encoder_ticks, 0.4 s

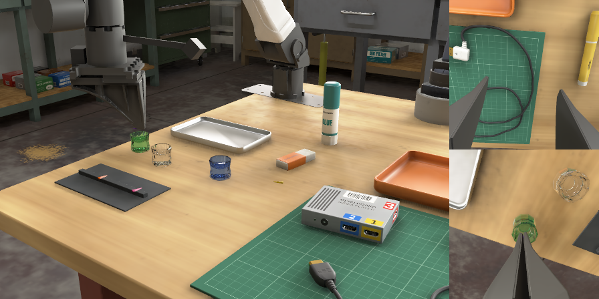R joints -2 34 77 68 90 47, 453 -284 46, 2 0 -100, 76 65 1, 2. L joints 1 27 74 81 91 -1, 400 295 112, -3 1 -100, 5 100 1, 75. Camera 934 341 302, -68 -64 -36, -68 73 -1
2021,2436,2926,2818,3073,2582,2,2063,2353,2888,2971,3079,2033,75

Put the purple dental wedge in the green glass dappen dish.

2021,2436,2942,2795,3073,2582,0,2063,2353,2888,2971,3079,2033,75
